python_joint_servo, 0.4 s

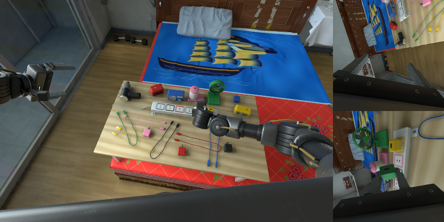R joints 38 30 -82 88 13 -69 -20, 591 -234 890, 69 -22 -69, -71 -2 -70, 37. L joints 70 71 -79 117 -33 -14 -16, 573 327 1172, 66 -43 -62, -35 55 -76, 110. Torso joints 929. Base. Head -5 57. Camera 120 -6 1612, 55 -5 -84, -9 -100 0
right.servo_j([0.656, 0.530, -1.423, 1.529, 0.226, -1.199, -0.347])
right.gripper.move(0.037)
left.servo_j([1.230, 1.245, -1.386, 2.040, -0.573, -0.250, -0.280])
left.gripper.move(0.110)
torso.move(0.929)
base.move(0.000, 0.000, 0.000)
head.move(-0.092, 0.991)

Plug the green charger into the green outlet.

right.servo_j([0.833, 0.488, -1.733, 1.497, 0.166, -1.228, -0.608])
right.gripper.move(0.026)
left.servo_j([1.230, 1.246, -1.386, 2.039, -0.572, -0.249, -0.280])
